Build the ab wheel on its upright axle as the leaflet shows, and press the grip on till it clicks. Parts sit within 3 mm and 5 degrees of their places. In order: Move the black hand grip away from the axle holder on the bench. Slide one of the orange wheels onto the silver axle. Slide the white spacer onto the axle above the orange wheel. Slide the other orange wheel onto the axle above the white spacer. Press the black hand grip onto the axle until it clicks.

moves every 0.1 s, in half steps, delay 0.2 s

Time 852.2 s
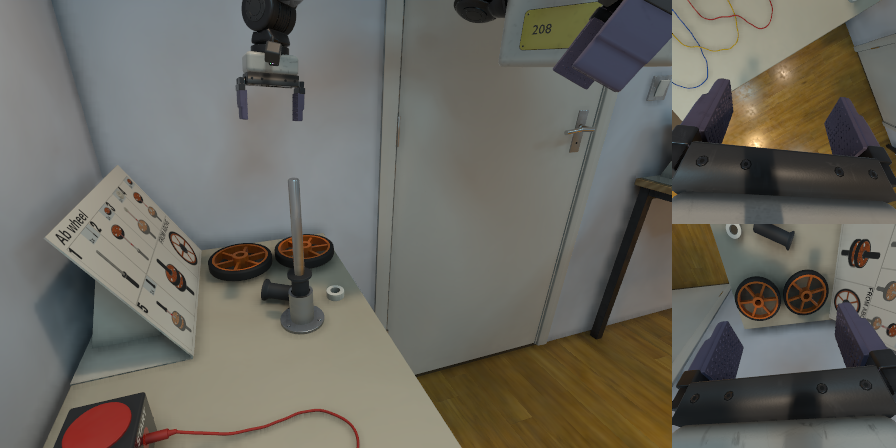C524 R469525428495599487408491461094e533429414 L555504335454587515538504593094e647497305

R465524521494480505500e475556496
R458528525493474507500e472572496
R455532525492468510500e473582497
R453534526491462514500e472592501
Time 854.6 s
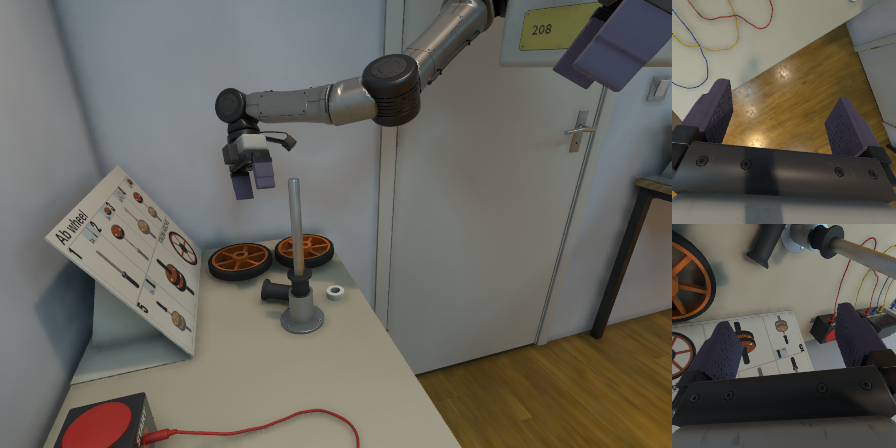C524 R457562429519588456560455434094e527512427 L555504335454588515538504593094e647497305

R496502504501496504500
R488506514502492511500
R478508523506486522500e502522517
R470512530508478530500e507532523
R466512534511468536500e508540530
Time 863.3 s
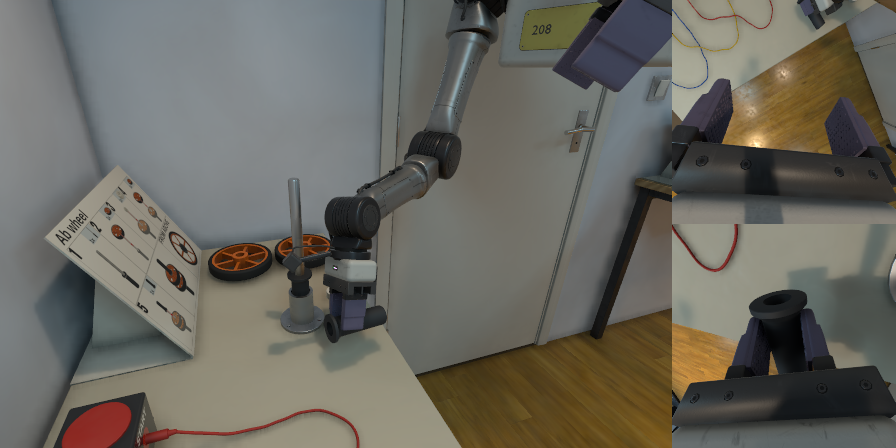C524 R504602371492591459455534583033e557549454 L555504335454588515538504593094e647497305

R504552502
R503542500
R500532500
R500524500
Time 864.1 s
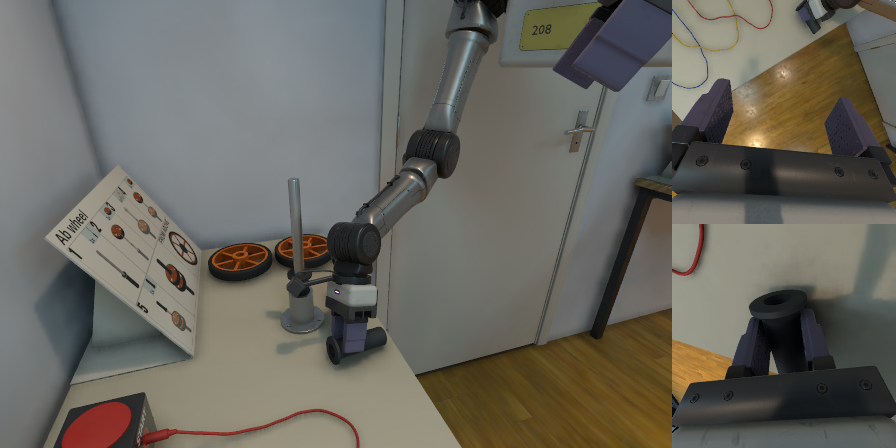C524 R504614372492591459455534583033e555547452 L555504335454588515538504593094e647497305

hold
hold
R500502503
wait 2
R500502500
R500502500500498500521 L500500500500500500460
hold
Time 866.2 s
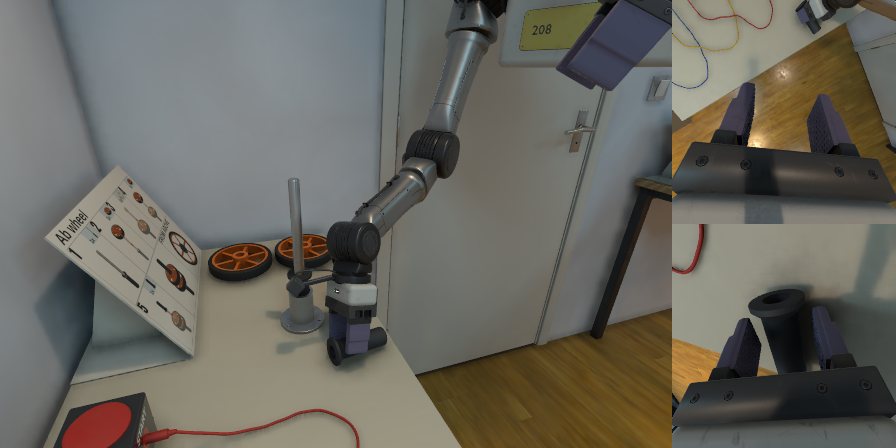C524 R504613372493591459455534583054e555548453 L555504335454587515538504593054e647497305

R531446537510516502500
R551458562514524504500 L498506504497502500500
R551474589517528504500 L489534515490518501500
R530486605517530506500 L476564527479538503500
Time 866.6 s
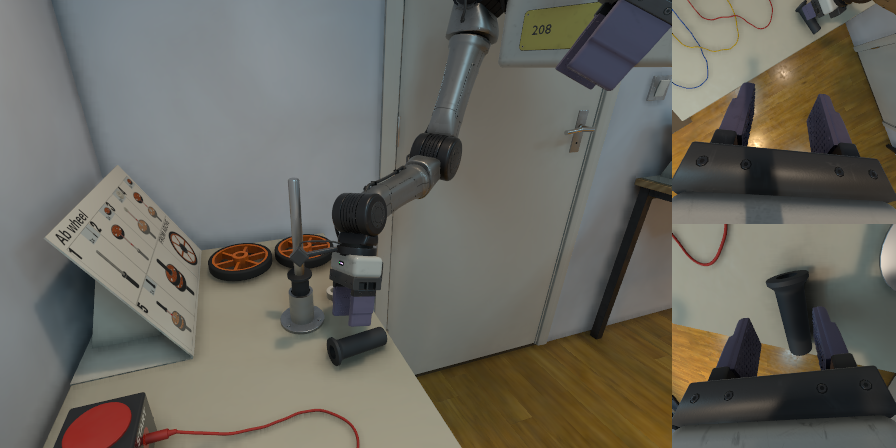C524 R507600376489592462459531586054e560551459 L555504335454587515538504593054e647497305

R492492610517532506500e540516559 L463584536471552504500
R464496609515532508500e520508549 L460592542469556504500
R443498601514532509500e501504540 L460596542467558503500
R430500596515532511500e486500535 L460598542467560503500
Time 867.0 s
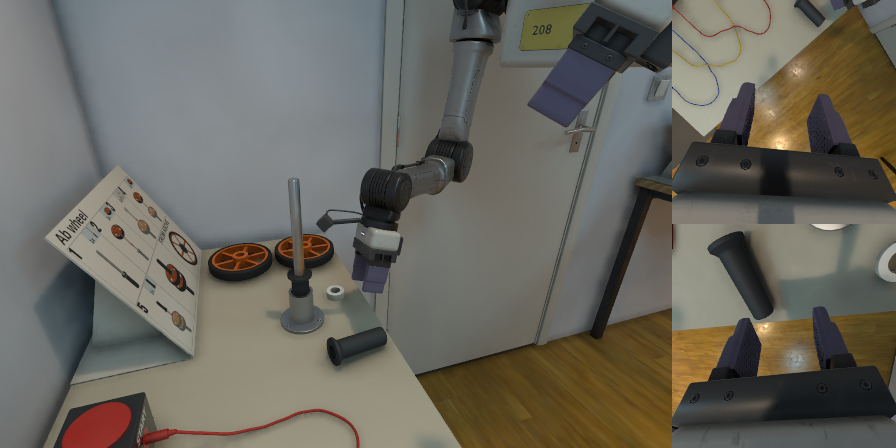C524 R514596393480594474475521594054e571556472 L551513338455588514553513584054e643501307

R421500591515530511500e478498526 L460598542469560504500
R418498585514530512500e472496520 L460596539469560504500
R417498584512530513500e469496517 L461596541470560503500
R415500582512532513500e465494515 L460596542470560503500
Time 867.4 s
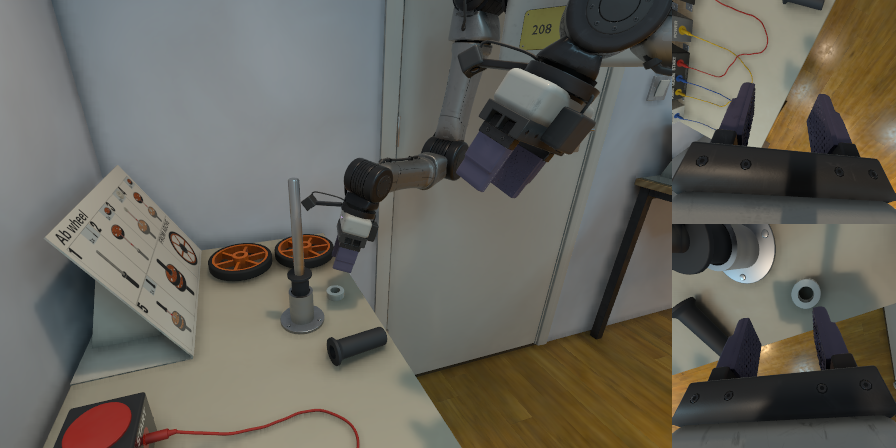C524 R500596415469594490498509600054e570556480 L542535348459591511583532545054e635508312

R413500579511530515500e463494512 L460596542470560503500
R411500578509530516500e461492511 L460596542472560501500
R414500578509530516500e461490508 L461596541473560500500
R415498579510530517500e459488508 L461596541473562500500
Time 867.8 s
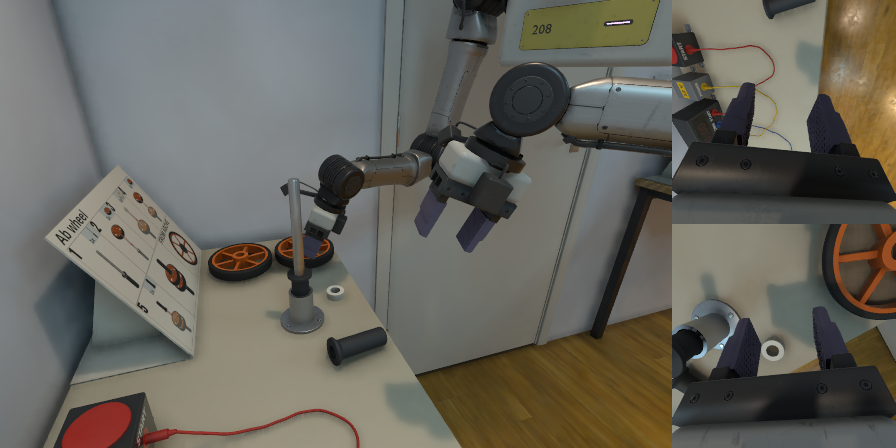C524 R482596432460591506519502598054e563555483 L534555356462592509592538499054e626513318

R415500579509528519500e459488508 L461596541473562500500
R415500579509526519500e456486508 L460596542473562500500
R417502581506522516500e454484512 L460596542473562500500
R420502578505514512500e452480516 L461592541475560499500
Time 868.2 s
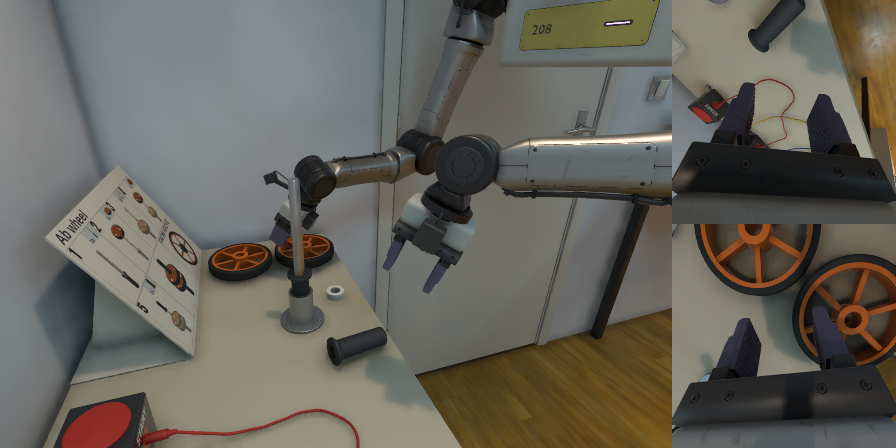C524 R467596446453586519537499593054e554553485 L527573364465593507584535458054e614516327

R431504570503508506500 L467580535479554498500
R445504555 L475564528483542499500
R469502531 L485536513489524499500
L496514504
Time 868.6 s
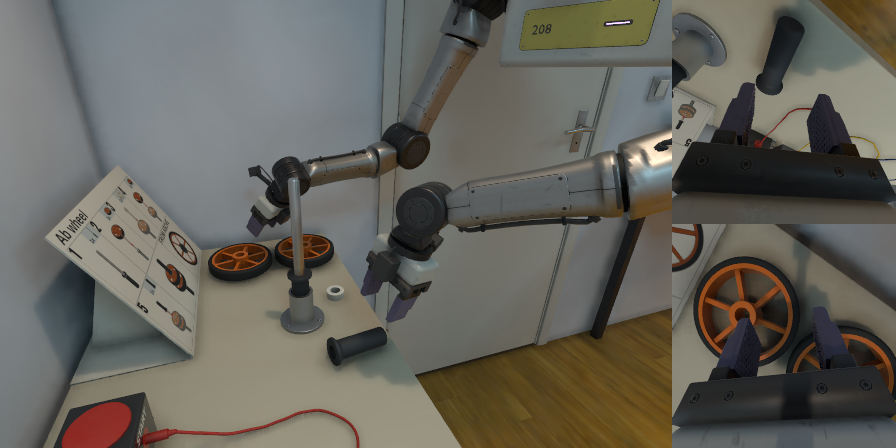C524 R450596462448580530549500587054e545549487 L518592372468595504558523421054e601519340

hold
hold
hold
hold
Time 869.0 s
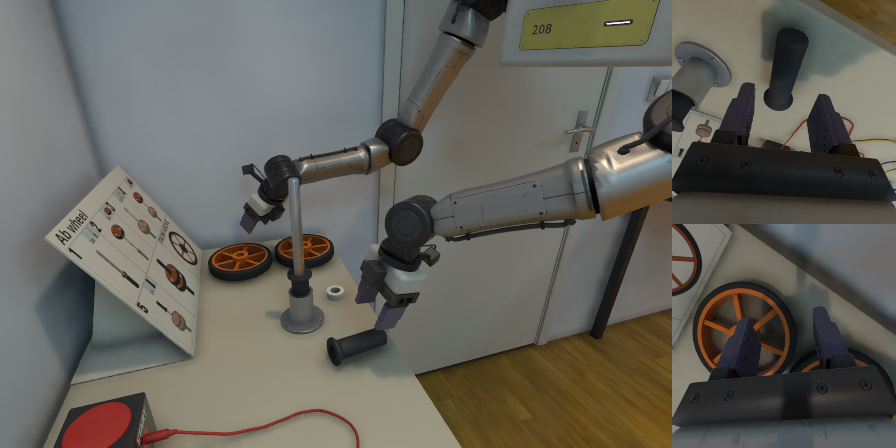C524 R444596468448580530550500587054e542548489 L516599375469595503545517412054e598520344

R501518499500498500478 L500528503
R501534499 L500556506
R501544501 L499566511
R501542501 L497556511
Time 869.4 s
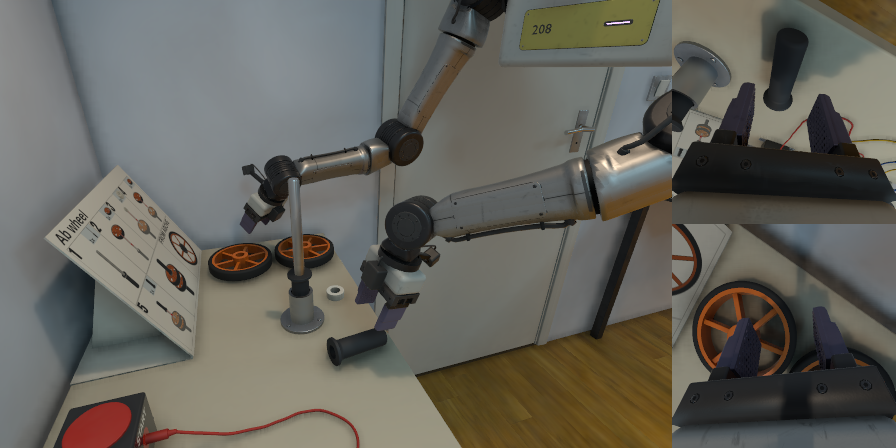C524 R444597468448580530550500587054e542548489 L516599375469595503545517412054e598521345

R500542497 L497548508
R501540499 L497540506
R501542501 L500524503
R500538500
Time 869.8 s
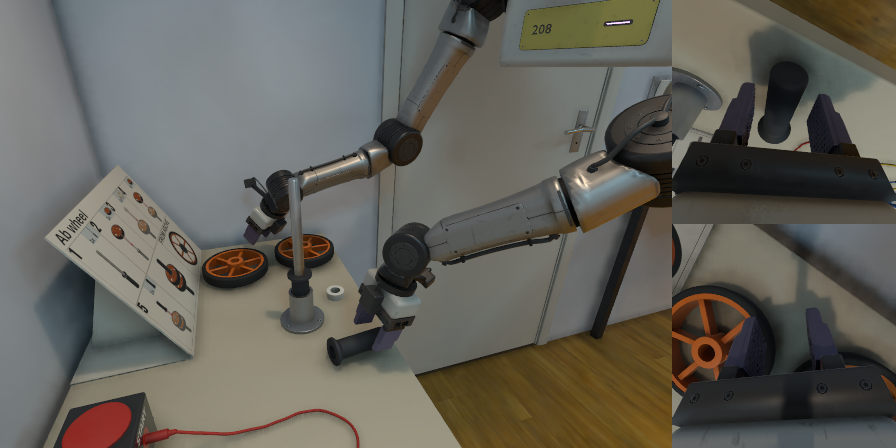C524 R445606468448580530549500587038e540547487 L515613377469595503545517412054e596526355

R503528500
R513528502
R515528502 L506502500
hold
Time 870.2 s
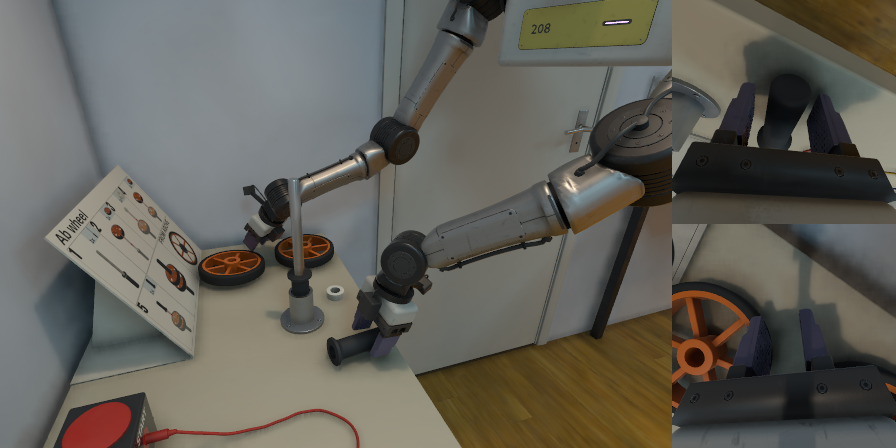C524 R443610468446579529549501587031e539546485 L514615377469595503545517412054e595527358

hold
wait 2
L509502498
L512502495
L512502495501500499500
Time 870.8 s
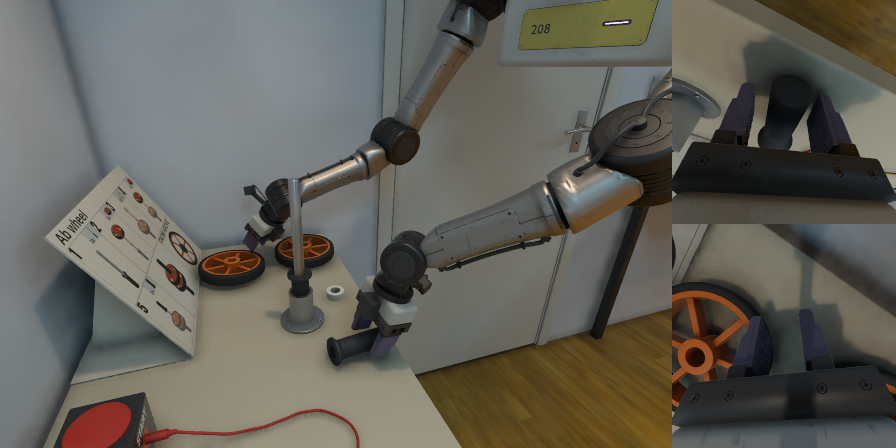C524 R443610468445579528549503587031e539547485 L514616378469595503545517412054e595527358

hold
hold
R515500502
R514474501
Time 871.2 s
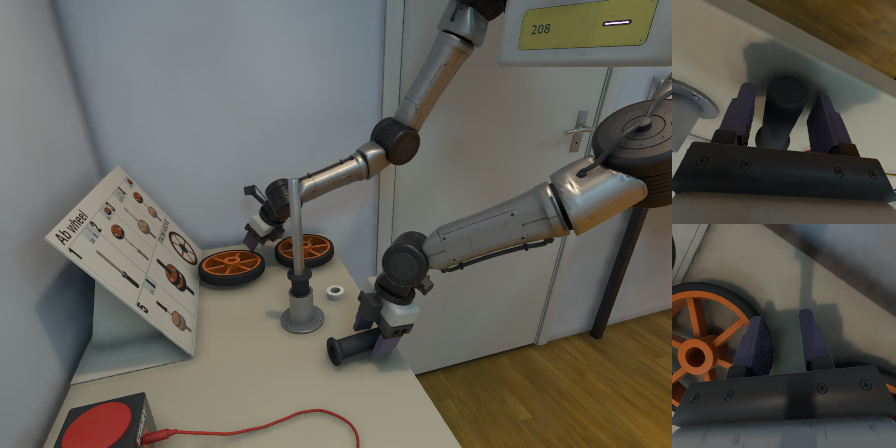C524 R443610468445579528549503587031e539547485 L515616377469595503545518413054e596527357

R503448492e506504503
R487436480e498498491 L499498501
R481450464e487492477
R481470455
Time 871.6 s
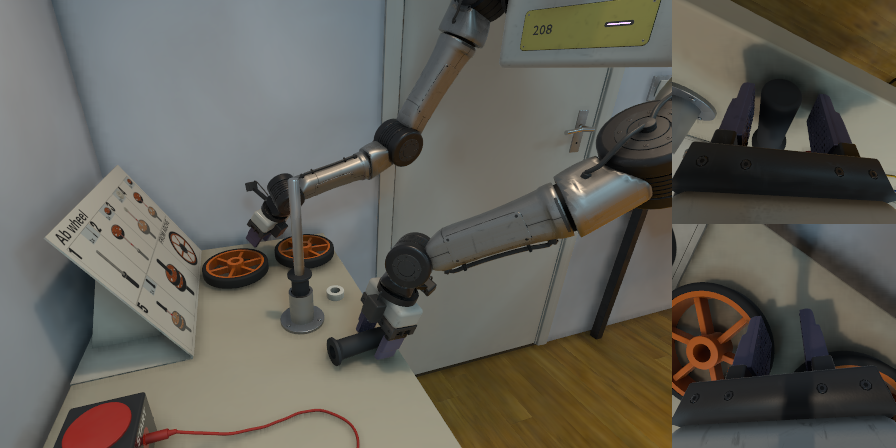C524 R445606467447580529549500587032e541548487 L516616377470595503545517413054e596527357

R489488467
hold
hold
hold
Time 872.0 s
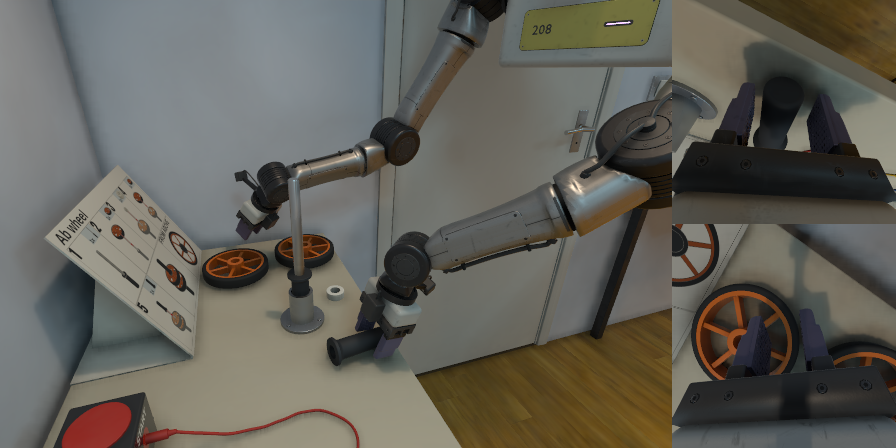C524 R441598460447580529549500587032e537546482 L516616377470595503545517413054e596527357

R507526502
R514550504
R517560504
R510552502
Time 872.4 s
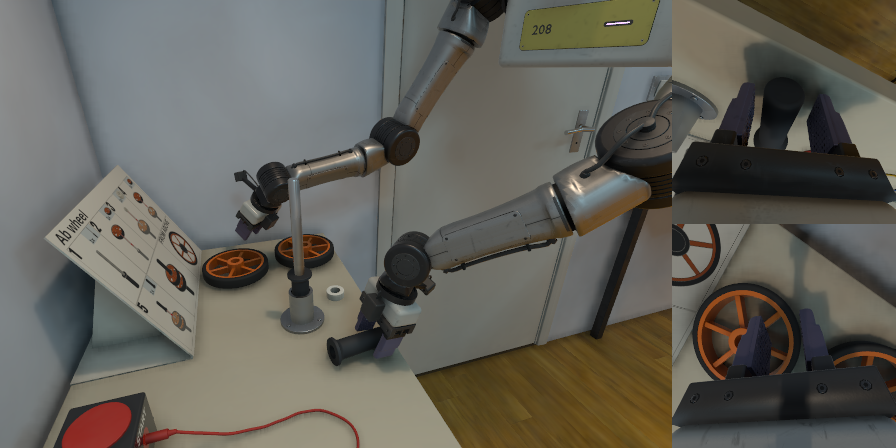C524 R442600460448580530549500587032e538546482 L516616377470595503545518413054e596527357

R501544499499502501500
R499538499
R500524500500500500500
hold
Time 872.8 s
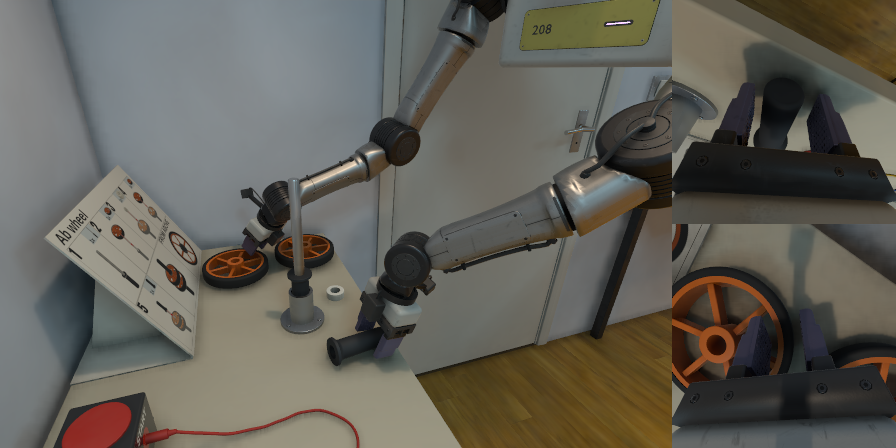C524 R444610460448580530549500587032e537545480 L516616377470595503545517413054e596527357

hold
R500500500
R500500500500500500468 L500500500500500500460
L500500500500500500460
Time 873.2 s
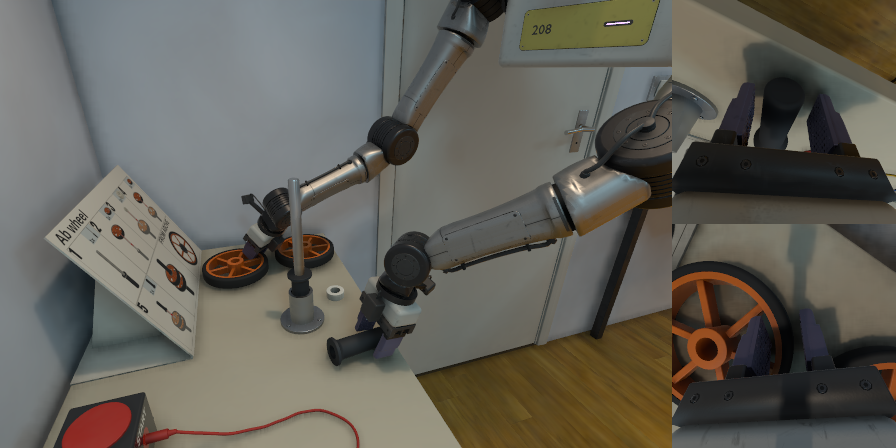C524 R444614460448580530549500587032e536545478 L516616377470595503545518413054e596527357

L500500500500500500460
hold
L500500500500500500460
L500500500500500500460
L500500500500500500466
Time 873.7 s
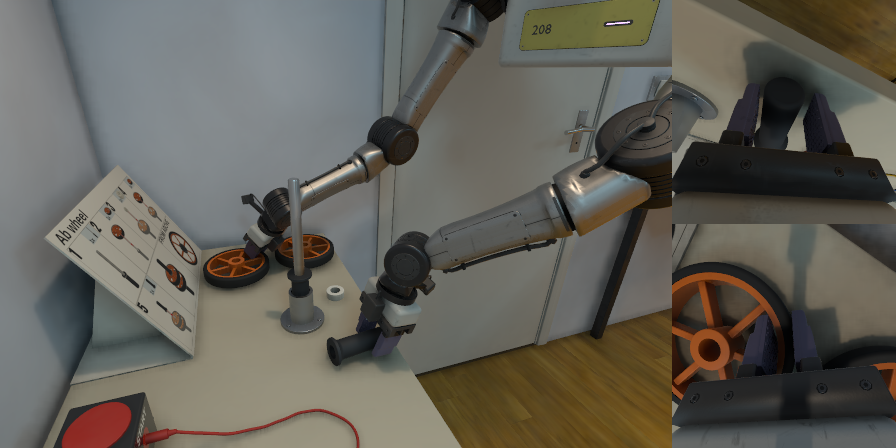C524 R444614460448580530549500587019e536545478 L516616377470595503545518413042e596527357

hold
R500494500 L500496500501498501500
R500464497 L500470494507492505500
R499426496499498501500 L501440489514484506500
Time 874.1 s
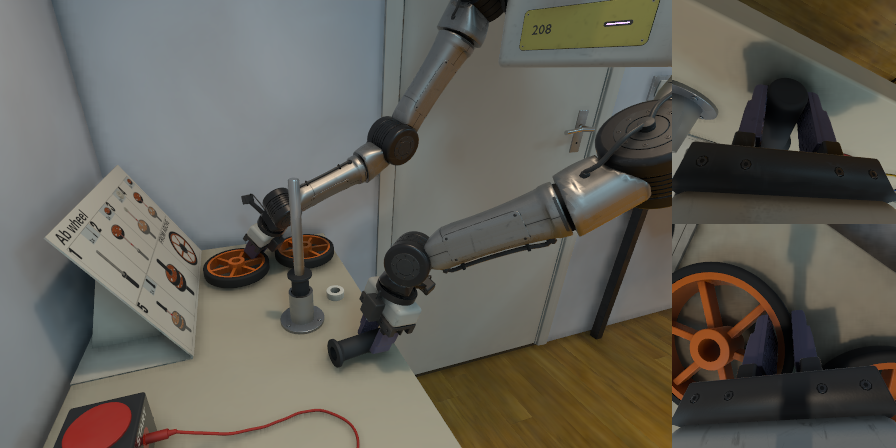C524 R444614460448580530549500587018e536545478 L516616377470595503545518413033e596527357

R501400489499490499500e527516532 L499420482525472510500
R504390483497482497500e521512532 L498416480533464513500
R508388476499476496500e513506529 L497416476539460513500
R509388471497474497500e504500526 L496416474543460512500
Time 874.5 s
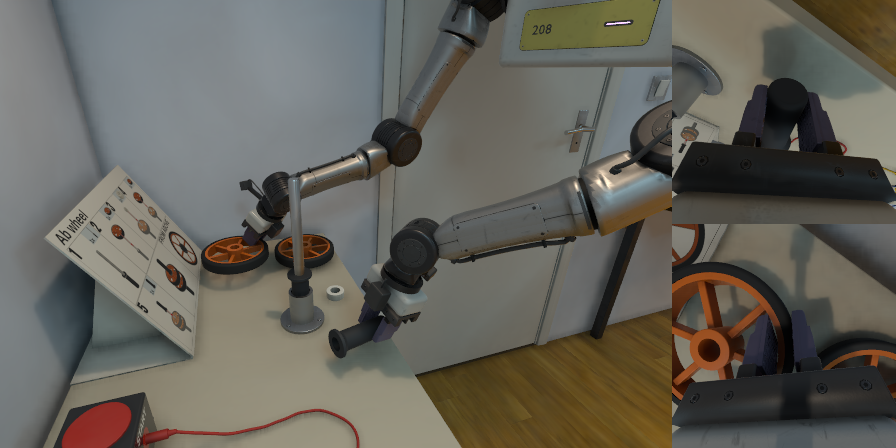C524 R444602459447580528547500588018e540547483 L516606375465593508554528420033e600525347

R509392462499472499500e496498517 L494416473545460511500
R509392457499474499500 L496416471545462508500
R511394452499474499500 L496416471545464505500
R510394448499474499500 L494416470548466505500
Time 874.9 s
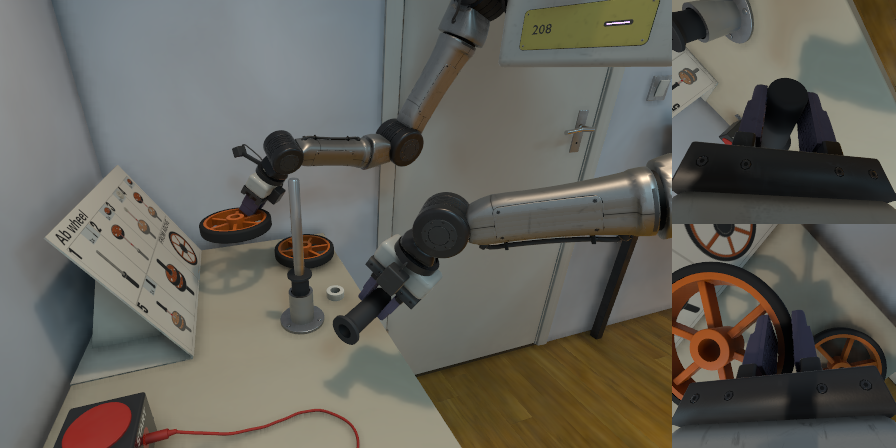C524 R446579454445582517530500595018e541547488 L515588370453585523569552450033e611523335

R511398447500472500500e475486487 L493416471549466504500
R513398443499472501500 L494418470550468501500
R517402439499474501500 L493418469551470500500
R523404436499474501500 L493416466552472498500
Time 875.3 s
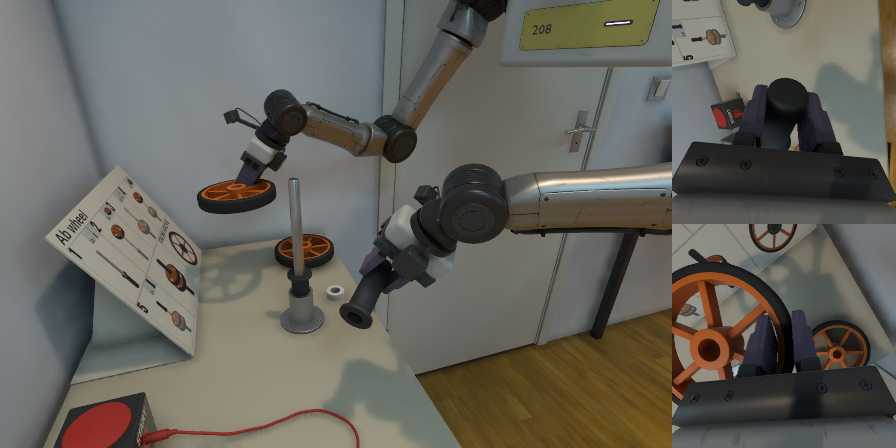C524 R449558444444582507512499599018e537545488 L514571364443574536575565488033e619521328

R539418430499474501500e482490468 L492416467551474497500
R557434426499474501500e496498466 L493416469553478495500
R576460426497474503500e514508471 L493416469554480494500
R584478432498474504500e525514480 L493416466556480493500
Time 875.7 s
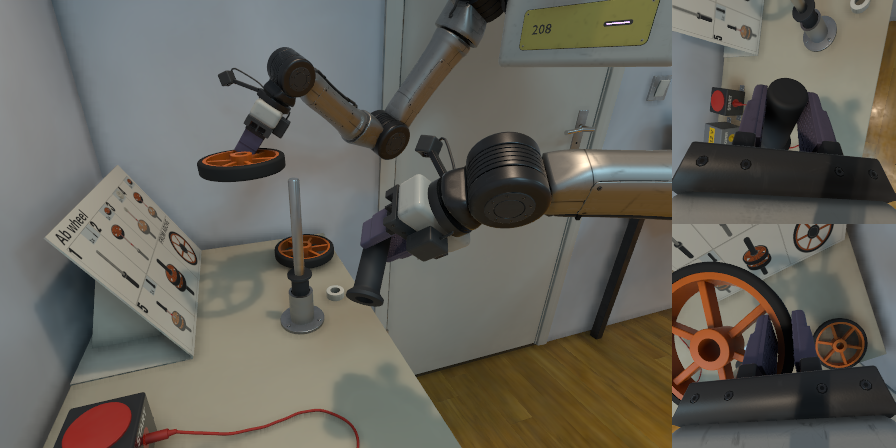C524 R454539431442582496493500600018e531542483 L513554357435559548575560527033e624520324

R579496442500476503500e530518489 L492418467554482491500
R564502455500482503500e526514493 L493418469556484490500
R537502475499490501500 L492414467556488490500
R513500491 L493416469554490488500
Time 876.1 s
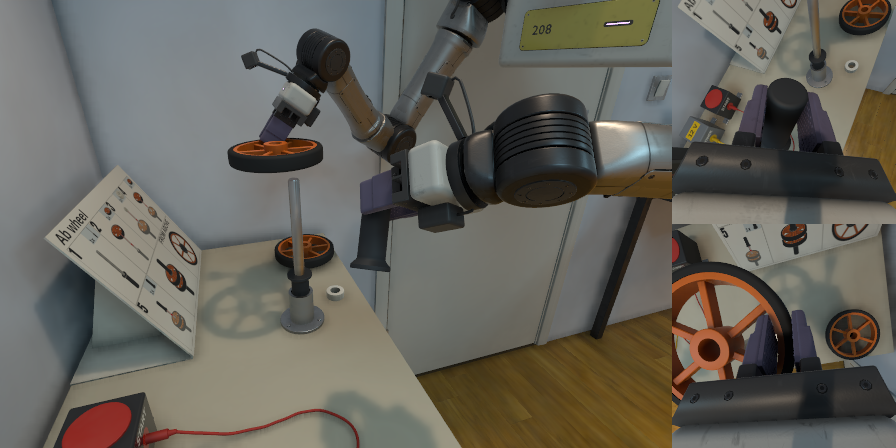C524 R470534417442580485475500597018e535544478 L512537351430542558572540557033e626519322

L493426471549492488500
L494440478540494491500
L498466489523498495500
hold
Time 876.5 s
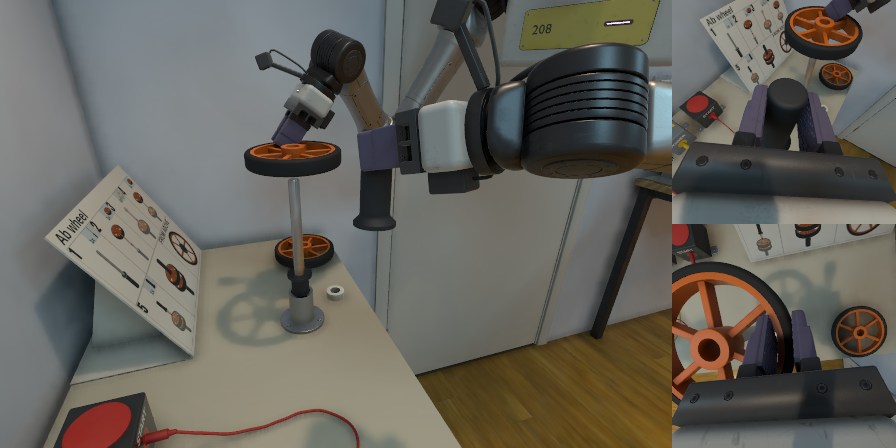C524 R475534414442580483471500596018e537545478 L511520344428524565569509572033e625517321

hold
hold
R500500500497500500500
hold
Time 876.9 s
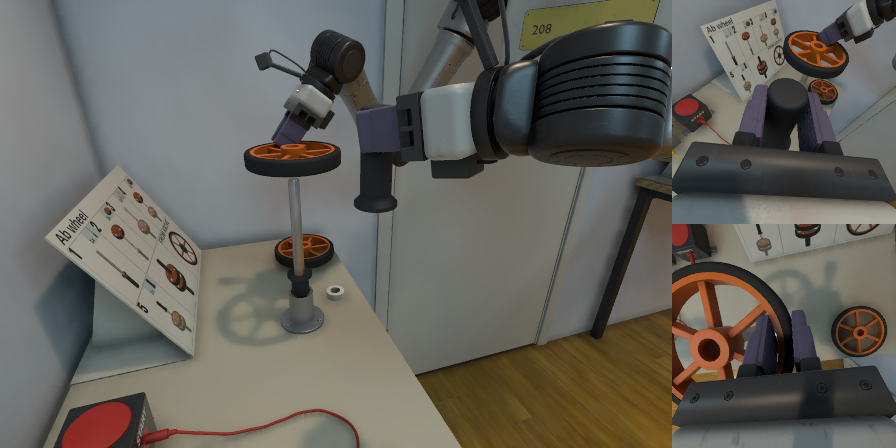C524 R475534414443580483471500596018e537545478 L510516343428519567568500573033e624516321

L497500500
L494500503
L494500503
hold
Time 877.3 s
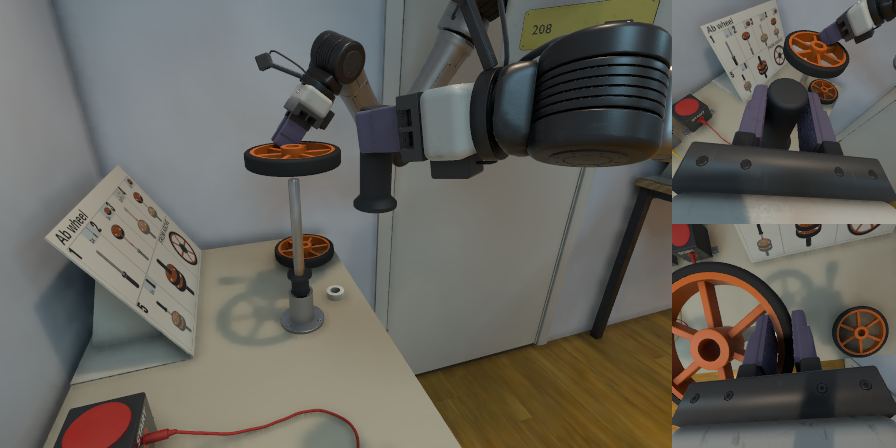C524 R475534414442580482471500596018e537545478 L510516343428519567568500573033e624516321

hold
R501512499500500500500
R500526497
R500534500
R500534500500500500500
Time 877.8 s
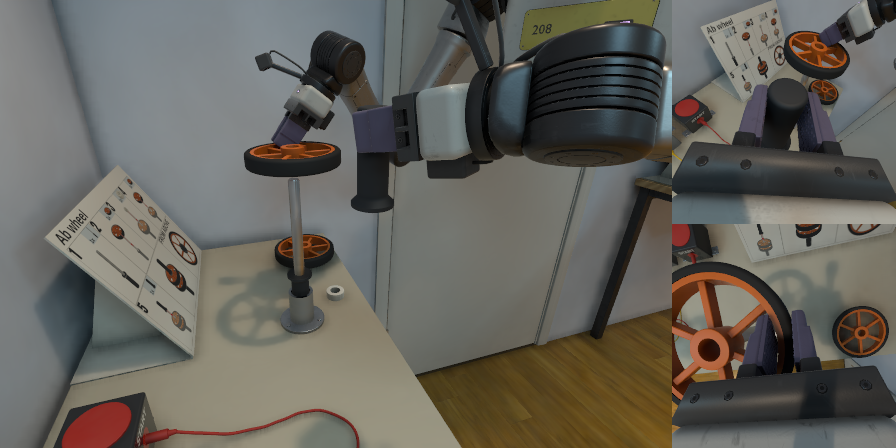C524 R475534414442580482471500596018e538545478 L510516343428519567568500573033e623516322

R500542500
R500556500e526514511
R500580500e536518516
R503604500e540520520
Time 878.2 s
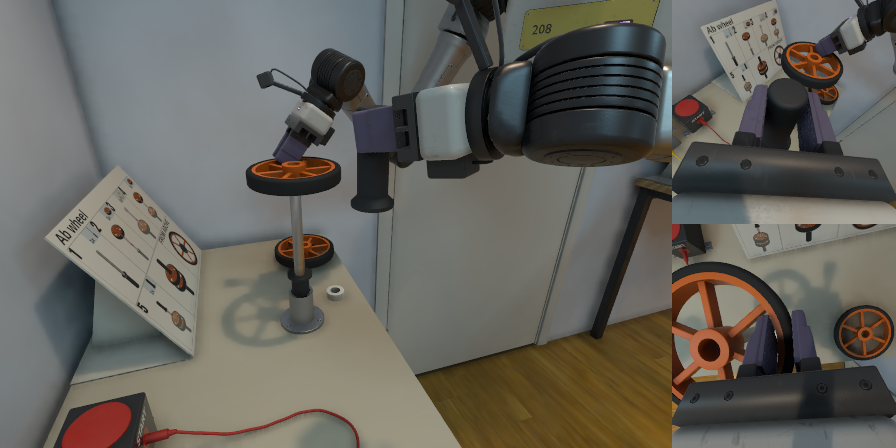C524 R475543414442580483471500596018e540547481 L509516343428519567568500573033e623516322

R503616500e536516522
R501618499e533514516
R501612499e528510510
R501602499e522508504
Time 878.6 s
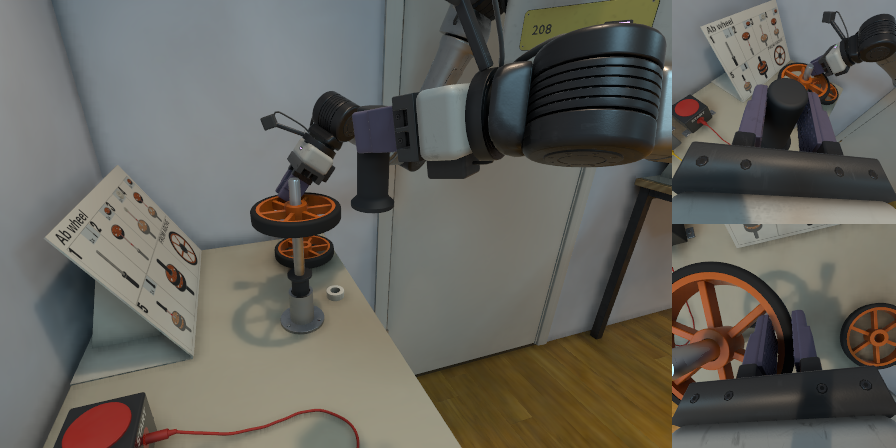C524 R475562414442580483471499596018e548551484 L510516343428519567568500573033e624516322

R500576500
R500552500
R500526500
hold
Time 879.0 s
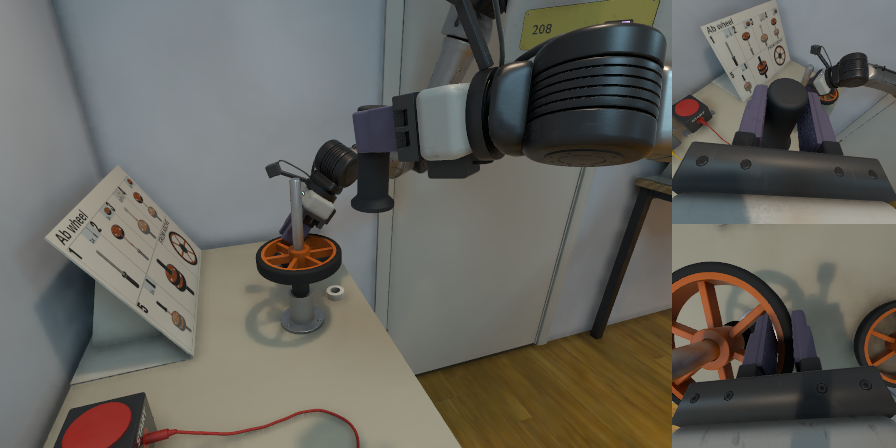C524 R475581414442580483471499596018e552552485 L510516343428519567568500573033e624516322

hold
L500500500
R501502499503500500518
hold
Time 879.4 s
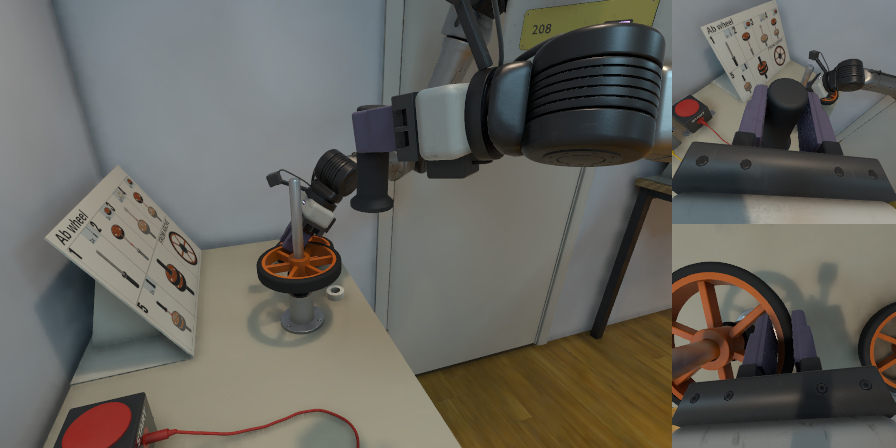C524 R475586414442580482471500596018e553552486 L509516343428519567568500573033e623516322

hold
hold
hold
hold
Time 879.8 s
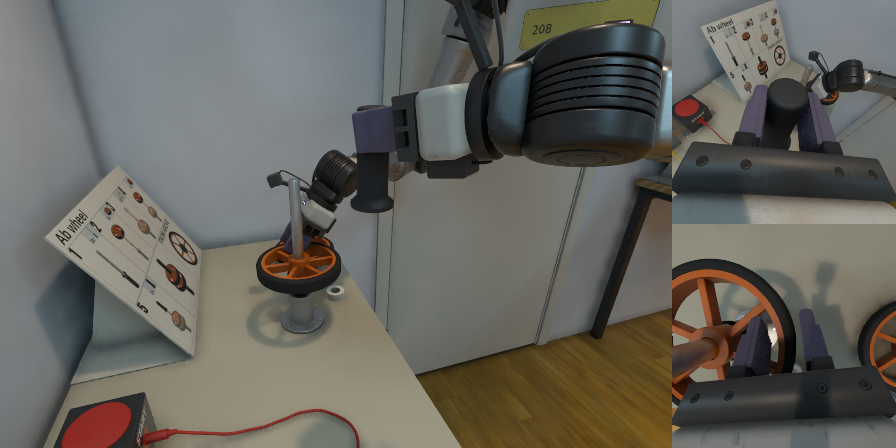C524 R475586414442580483471499596036e553552485 L509516343428519567568500573033e623516322

R501496501
R506478503
R515458505499502501500
R525444507498504504500
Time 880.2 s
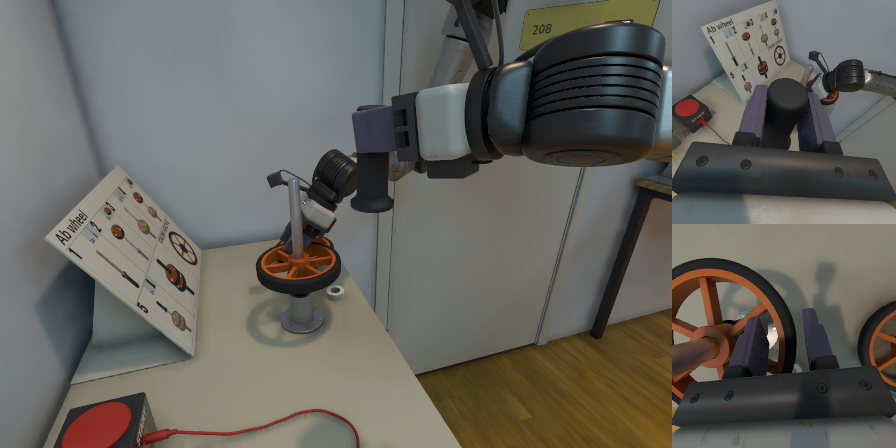C524 R475586414442580483471499596036e553552486 L509516343428519567568500573033e623516322

R539446510498506507500e529510511
R563464513498508513500e556516517
R586484517498512518500e581520524
R597510517498514521500e595518527
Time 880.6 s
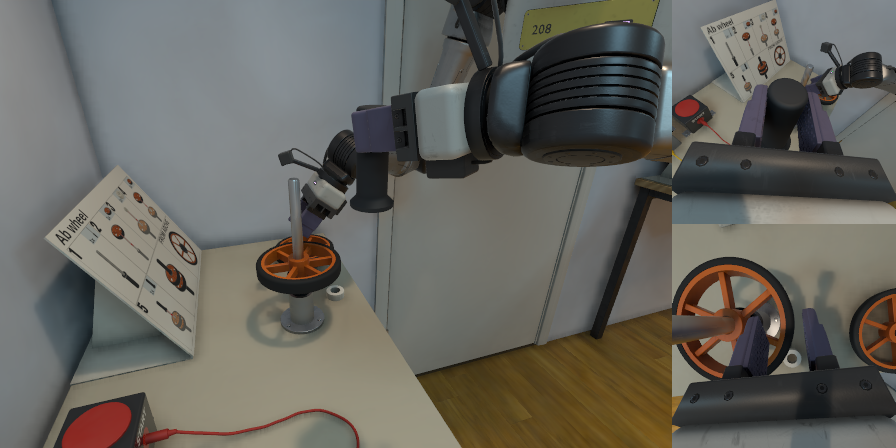C524 R481575416439578484474499597036e555553488 L509516343428519567568500573033e623516322

R593530516496516522500
R576554509496514522500
R561574504496514522500
R540590499496514522500
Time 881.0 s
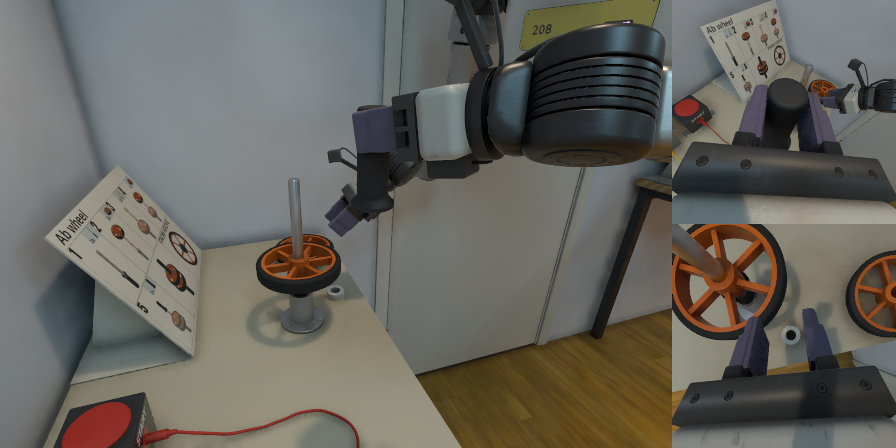C524 R498577419428569488482498598036e573557493 L510516343428519567568500573033e623516322

R526592496496512522500
R516582494496510520500
R509564495498508515500
R504538496
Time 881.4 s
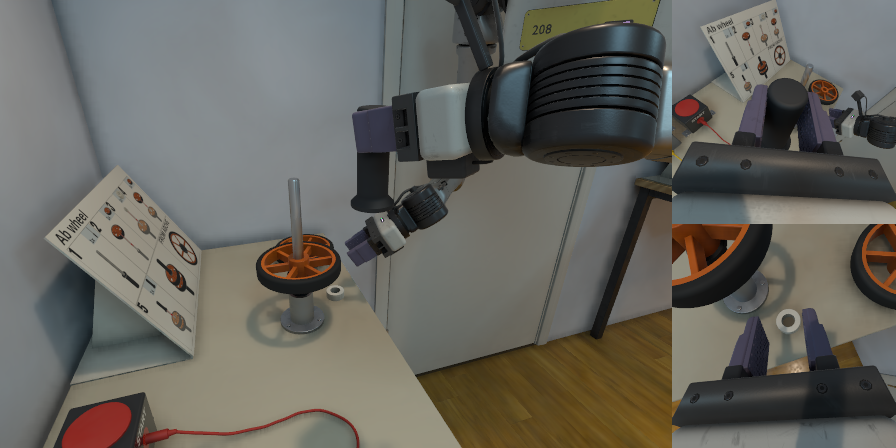C524 R508596419416555495493499600036e585557492 L509516343428519567568500573033e623516322

R501514499
hold
R500500503500500500500
hold
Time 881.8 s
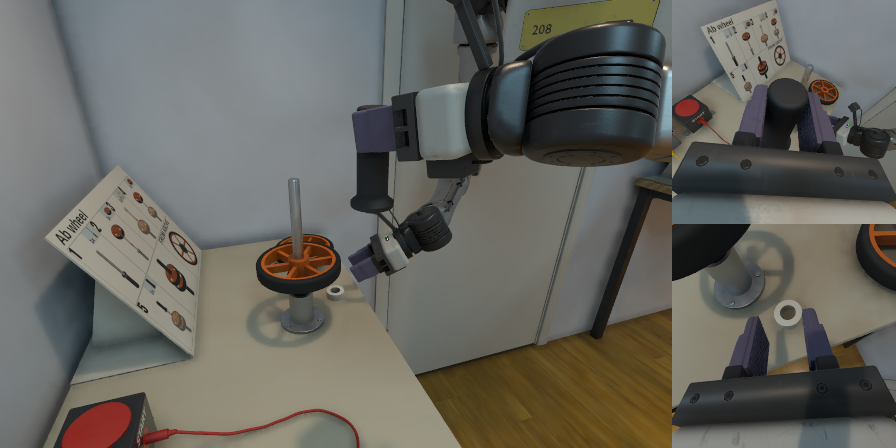C524 R509602418414550497496500600036e586558489 L509516343428519567568500573033e623516322

hold
R489510499500500500522
R476522497
R468528497
R468528497
